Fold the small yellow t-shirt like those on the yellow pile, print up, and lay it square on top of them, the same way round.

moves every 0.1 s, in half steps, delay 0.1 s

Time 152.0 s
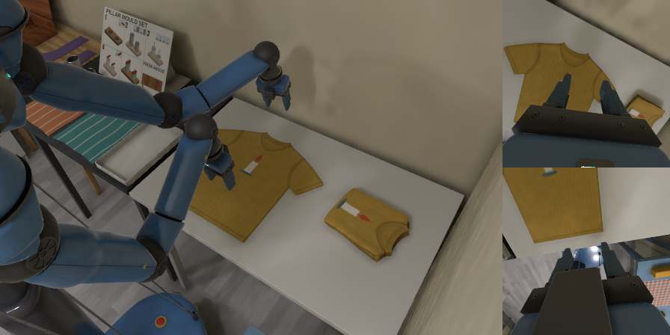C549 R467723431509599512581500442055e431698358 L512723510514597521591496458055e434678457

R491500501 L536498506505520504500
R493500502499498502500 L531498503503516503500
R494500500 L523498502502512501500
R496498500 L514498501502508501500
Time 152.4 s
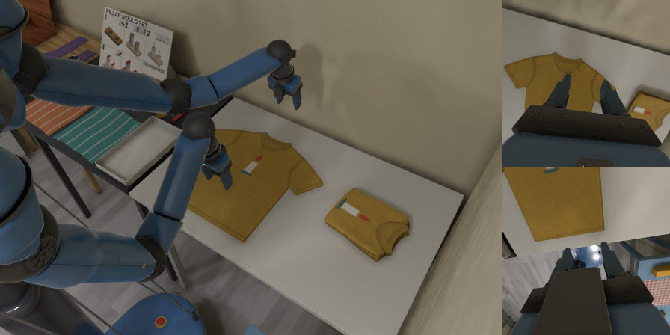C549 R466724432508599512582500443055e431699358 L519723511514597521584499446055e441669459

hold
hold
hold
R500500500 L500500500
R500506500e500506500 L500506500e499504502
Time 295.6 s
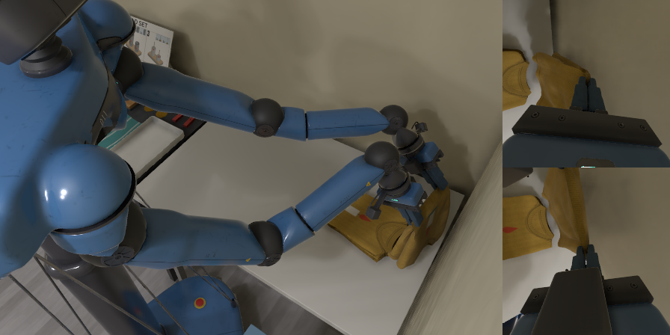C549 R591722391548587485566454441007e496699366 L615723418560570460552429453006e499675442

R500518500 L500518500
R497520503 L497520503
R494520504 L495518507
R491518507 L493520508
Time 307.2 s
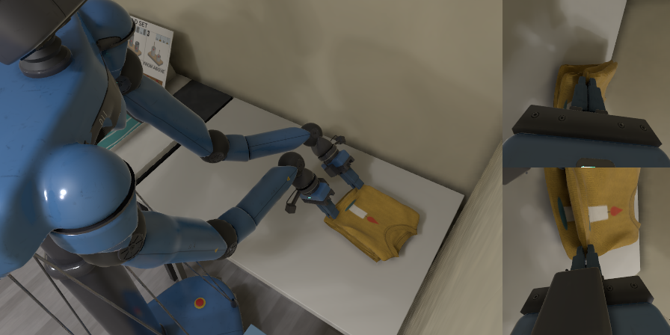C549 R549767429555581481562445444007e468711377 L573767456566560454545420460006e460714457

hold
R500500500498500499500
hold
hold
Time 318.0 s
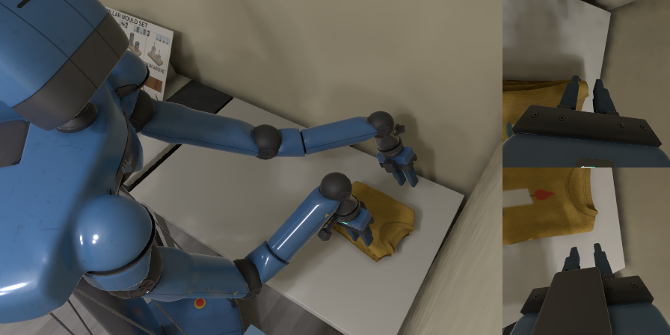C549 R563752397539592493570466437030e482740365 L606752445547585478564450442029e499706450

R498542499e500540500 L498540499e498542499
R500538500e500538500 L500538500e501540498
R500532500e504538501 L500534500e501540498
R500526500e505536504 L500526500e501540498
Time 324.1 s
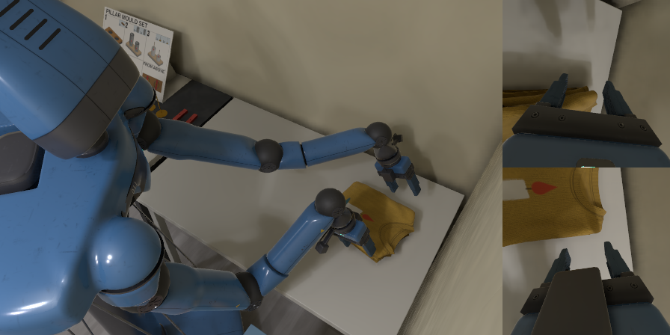C549 R562760397544590499570466437073e482755364 L606760446547586479564450442073e499719450

R487468510509494493511 L487468510500500500511
R488474508507496492500 L488474508
R491480507507498494504 L491480507500500500504
R493484506504498495500 L493484506
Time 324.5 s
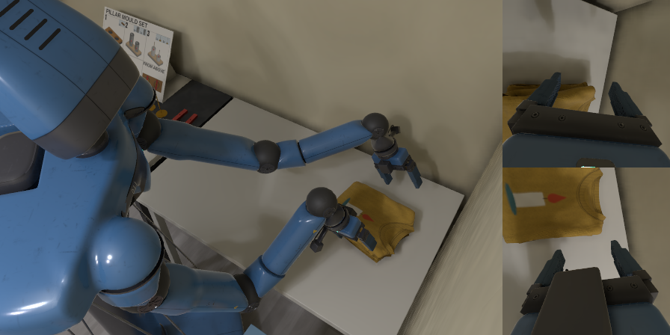C549 R560754399549587507570466437094e481756364 L603754448547586479564450442094e498722452

R496490505 L496488505
hold
R500498500
R500498500
hold
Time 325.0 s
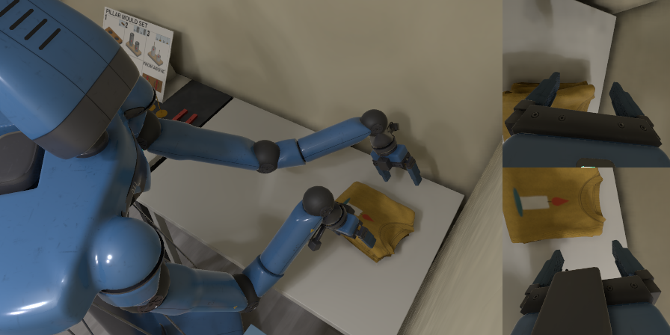C549 R559752400550586509570465437094e480756364 L603752449547586479564450442094e498722452

hold
R500492500e499494497 L500492500e501492498
R500480500e499482497 L500480500e501480498
R500468500e499470497 L498468499e501468498
R498460499e500462500 L498458499e501460498
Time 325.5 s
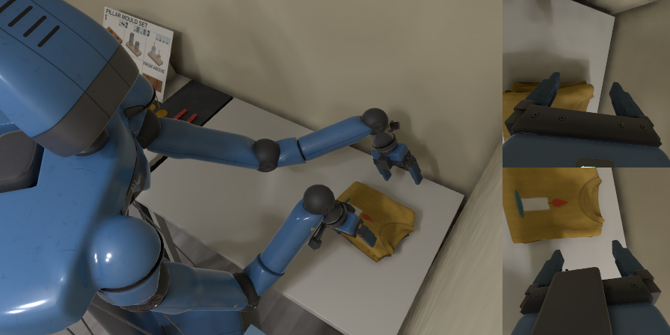C549 R559750400550586509570465437094e480754364 L603750449547586479564450442094e498720452

R498450499e504456501 L498450499e503456499
R498446499e506456502 L500448500e503454499
R500454500e502458501 L500454500e503458499
R500460500e500460500 L500460500e500460500
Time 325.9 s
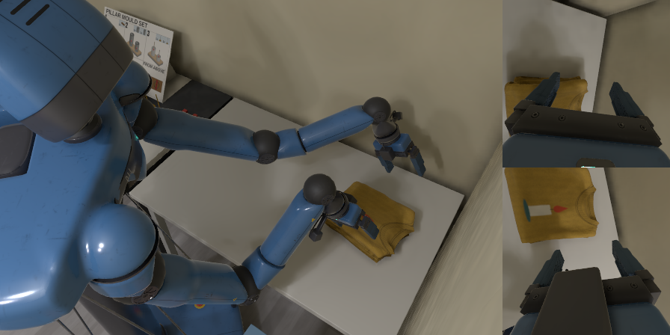C549 R559739400550586509570465437094e481744364 L603740449547586479564450442094e498710452

R500460500e498460499 L500460500e500460500
R500460500e498460499 L500458500e500460500
R500460500e498460499 L498458499e500460500
R498460499e499460497 L498460499e500460500
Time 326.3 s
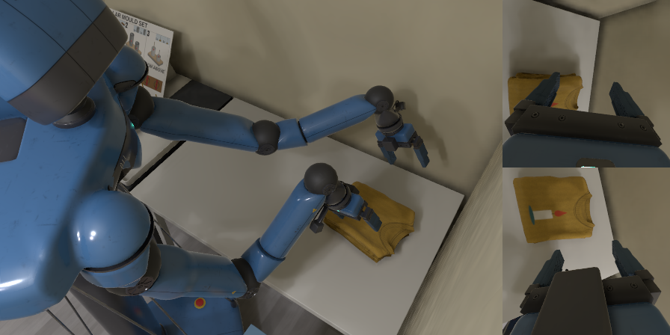C549 R559731400550586509570465437094e481735364 L603732449547586479564450442094e498701452

R498458499e498460499 L500458500e500458500
R500460500e498460499 L500460500e500460500
R500458500e500460500 L500460500e500460500
R500460500e498462499 L498462499e500460500
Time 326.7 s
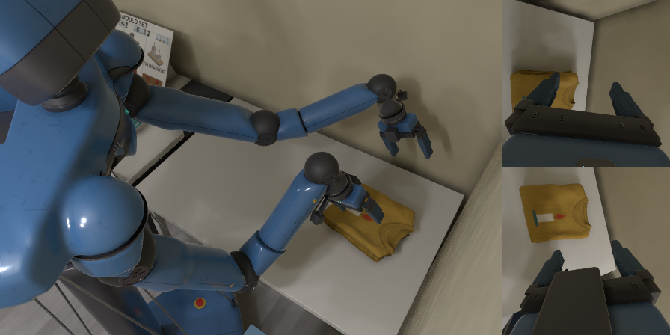C549 R559722400550586509570465437094e481726364 L603722449547586479564450442094e498692452

R500462500e499460497 L500460500e500460500
R498468499e495464496 L500466500e498462499
R498478499e493472495 L500478500e498472499
L498492499
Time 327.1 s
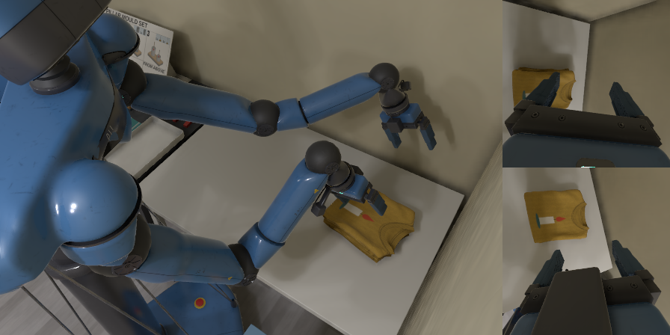C549 R559714400550586509570465437094e481718364 L603714449547586479564450442094e498683452

hold
hold
hold
hold
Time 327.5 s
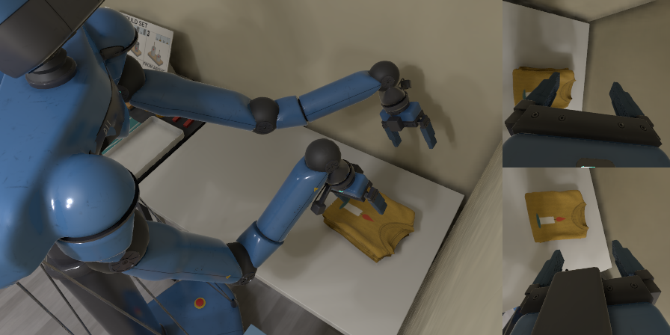C549 R559712400550586509570466437094e480716364 L602712449547586479564450442094e498682452

hold
hold
hold
hold
hold
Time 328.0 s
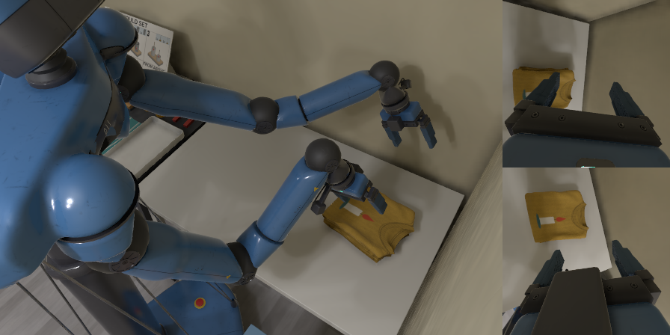C549 R559712400550586509570465437094e480716364 L603712449547586479564450442094e498682452

hold
hold
hold
hold
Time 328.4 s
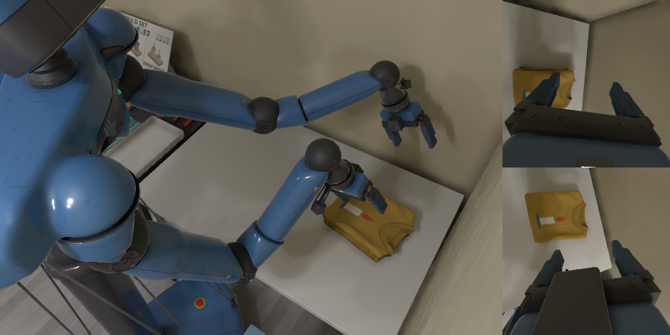C549 R559712400550586509570466437094e480716364 L603712449547586479564450442094e498682452

hold
hold
hold
hold
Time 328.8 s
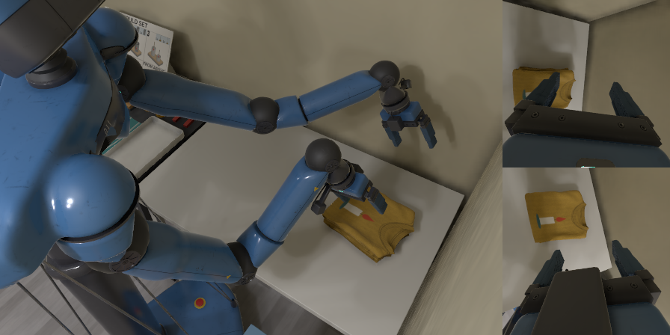C549 R559712400550586509570465437094e480716364 L603712449547586479564450442094e498682452

done
